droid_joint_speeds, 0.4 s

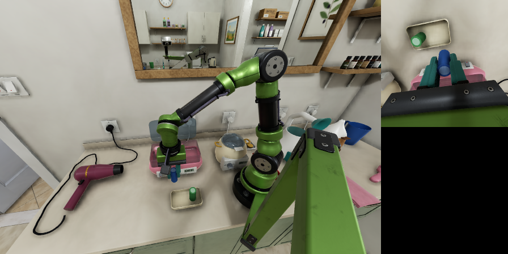R joints 8 13 52 116 -30 66 77, 271 214 946, 0 0 -100, 70 71 0, 25. Camera 33 428 1366, 49 -67 -55, -81 -59 0

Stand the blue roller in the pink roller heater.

[0.40, -0.13, -0.16, -0.27, 0.04, 0.39, -0.82, 1.00]
